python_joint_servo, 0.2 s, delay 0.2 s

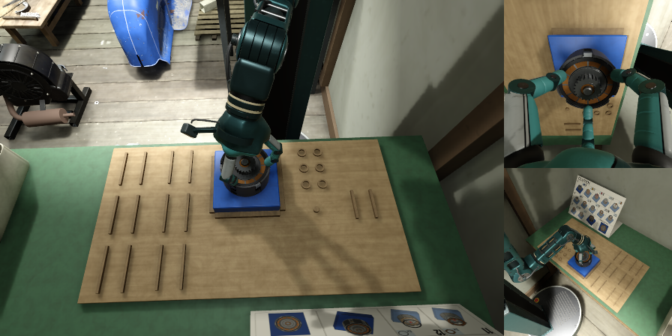R joints -5 -10 119 -13 -71 -161, 378 3 941, -1 0 -100, -97 24 1, 79, tips 0 -46 152, 42 24 152, -43 25 152. Torso joints 830. Base. Camera 645 93 1450, -45 -12 -89, -24 97 -1
arm.servo_j([-0.084, -0.178, 2.071, -0.219, -1.238, -2.814])
arm.gripper.move(0.079)
arm.move_thumb(0.000, -0.046, 0.152)
arm.move_index(0.042, 0.024, 0.152)
arm.move_middle(-0.043, 0.025, 0.152)
torso.move(0.830)
base.move(0.000, 0.000, 0.000)

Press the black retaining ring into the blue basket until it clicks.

arm.servo_j([-0.086, -0.178, 2.024, -0.227, -1.202, -2.803])
arm.gripper.move(0.065)
arm.move_thumb(0.000, -0.032, 0.149)
arm.move_index(0.021, 0.012, 0.147)
arm.move_middle(-0.021, 0.012, 0.148)
